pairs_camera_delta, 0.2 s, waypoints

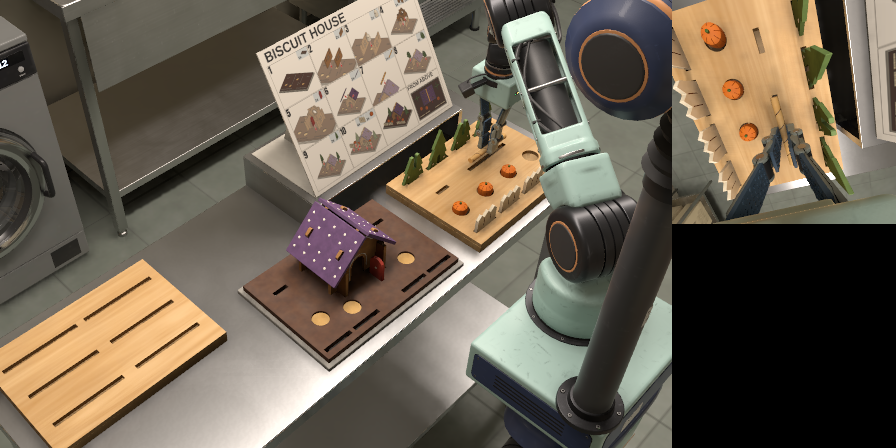R 325 -176 1791, 0 71 71, -71 -50 50, 12. Base. Camera 1196, 0 -71 -70

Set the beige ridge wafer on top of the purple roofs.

position x=-17 y=-9 z=-31 rotation rx=-0.2 ry=-2.9 rz=-2.8 grip=-1 | base forward=+0 left=+0 turn_left=+0.0
